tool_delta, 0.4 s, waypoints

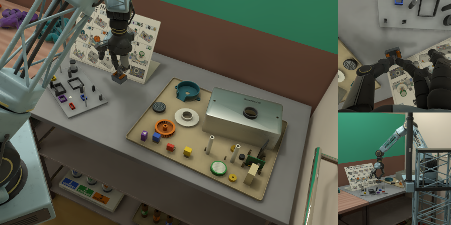R -131 853 1063, -3 100 5, -58 -6 81, 1, tips 0 -13 175, 30 95 176, 0 11 177, -30 94 176. Base. Camera 1823, 7 72 69, 100 -9 0

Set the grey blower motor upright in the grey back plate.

R501503482500500500499t500517492i500500500m500474486r500500500 B500500500
